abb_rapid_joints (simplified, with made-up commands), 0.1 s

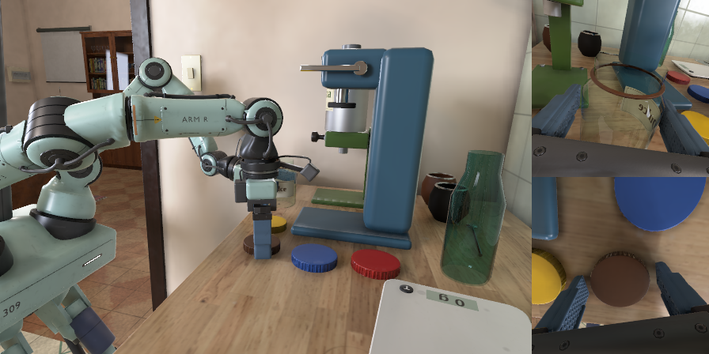R joints -16 57 29 41 -46 88 -165, 500 13 16, 3 1 -100, 32 -95 0, 84. L joints 42 17 24 123 135 51 1, 479 271 61, 96 -25 -9, -25 -97 0, 94. Torso joints 274. Camera 659 -530 279, -26 93 -24, 96 28 2
T_ROB_R: MoveAbsJ [-16.1,56.8,29.2,41.2,-46.1,88.4,-164.6], v10, fine, tool0;
T_ROB_R: g_MoveTo 84.0;
T_ROB_L: MoveAbsJ [42.2,17.3,23.5,122.7,134.7,51.5,0.9], v10, fine, tool0;
T_ROB_L: g_MoveTo 94.0;
Set_torso [274.2];

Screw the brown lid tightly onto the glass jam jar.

T_ROB_R: MoveAbsJ [-15.9,56.7,29.1,41.8,-46.1,87.9,-164.3], v30, fine, tool0;
T_ROB_L: MoveAbsJ [40.5,19.1,23.8,120.2,136.2,49.8,-0.1], v150, fine, tool0;
